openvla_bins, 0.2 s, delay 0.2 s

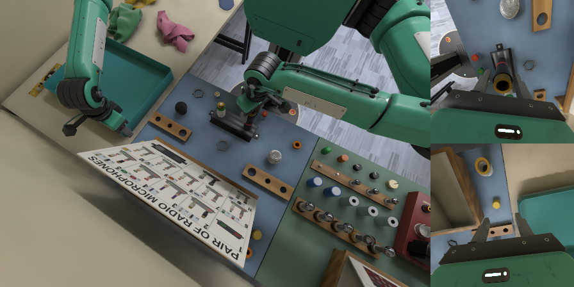R -321 -49 663, 3 33 94, -84 -50 20, 58. L 123 -102 662, 4 34 94, -80 57 -17, 53. Base. Camera 745, -4 -33 -94

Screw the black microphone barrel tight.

128 128 128 128 128 128 134 129 128 128 127 126 128 31 128 128 128
